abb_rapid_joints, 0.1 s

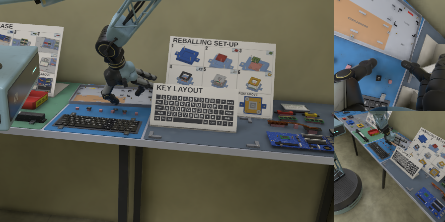R joints -14 67 53 119 49 -39 -35, 427 596 52, 24 49 -84, 93 12 34, 64, tips 0 -45 172, 30 125 157, 0 42 173, -30 125 157. Torso joints 537. Camera 330 -728 501, 18 92 -35, 98 -17 6
MoveAbsJ [-13.7,66.6,53.3,118.7,49.1,-38.9,-34.7], vmax, fine, tool0;
g_MoveTo 63.6;
Set_thumb [0.0,-44.9,171.5];
Set_index [30.3,124.9,156.9];
Set_middle [0.0,42.0,172.8];
Set_ring [-30.3,125.0,156.7];
Set_torso [537.1];

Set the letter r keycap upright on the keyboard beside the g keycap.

MoveAbsJ [-16.8,64.0,51.6,116.1,62.0,-36.6,-38.5], vmax, fine, tool0;
g_MoveTo 46.5;
Set_thumb [0.0,-34.8,157.9];
Set_index [30.3,124.8,157.0];
Set_middle [0.0,32.5,160.2];
Set_ring [-30.3,125.4,156.4];
